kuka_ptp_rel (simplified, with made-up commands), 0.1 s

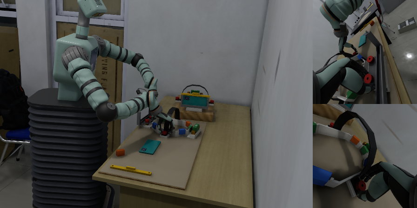R joints 40 42 -48 105 46 -86 84, 512 -157 41, 1 0 -100, 100 4 1, 27, tips 5 17 103, 18 56 105, 4 59 105. L joints 67 45 -80 103 78 -44 12, 438 27 50, 1 0 -100, -28 96 0, 27, tips 15 -19 105, 17 -60 105, 3 -57 104. Torso joints 237. Base. Camera 430 -1715 685, 2 95 -30, 100 0 6

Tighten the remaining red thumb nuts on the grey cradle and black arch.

R: GRIP(26.5)
R: SET_thumb({thumb_x 3.6, thumb_y 1.5, thumb_z 0.6})
R: SET_index({index_x -0.5, index_y 0.5, index_z 1.0})
R: SET_middle({middle_x 0.0, middle_y -0.9, middle_z 0.0})
L: PTP_REL {A1 -0.02, A2 0.04, A3 0.01, A4 0.11, A5 -0.10, A6 -0.04, A7 0.13}
L: GRIP(27.0)
L: SET_thumb({thumb_x -0.9, thumb_y -1.9, thumb_z 0.0})
L: SET_index({index_x 0.3, index_y 1.1, index_z -0.3})
